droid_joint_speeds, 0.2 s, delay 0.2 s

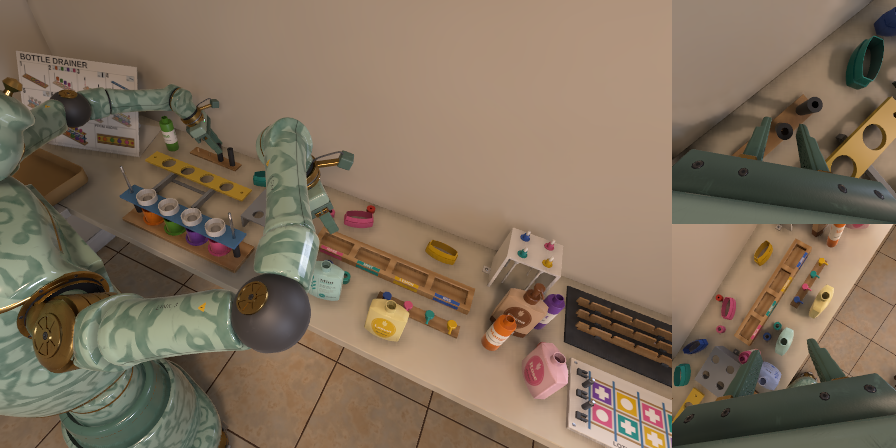R joints 141 54 -117 107 -121 106 44, 505 -326 333, 35 -21 -91, -50 -87 0, 63. L joints 90 36 -100 48 -85 61 -50, 683 318 70, 36 -28 -89, -61 -79 0, 36. Torso joints 342. Base. Camera 80 -655 902, 55 39 -74, 65 -76 8

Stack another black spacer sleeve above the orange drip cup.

[0.00, 0.00, 0.00, 0.00, 0.00, 0.00, 0.00, 0.43, 0.01, -0.01, -0.02, 0.01, -0.04, -0.01, 0.04, 0.88, 0.000, 0.000, 0.000, 0.00]
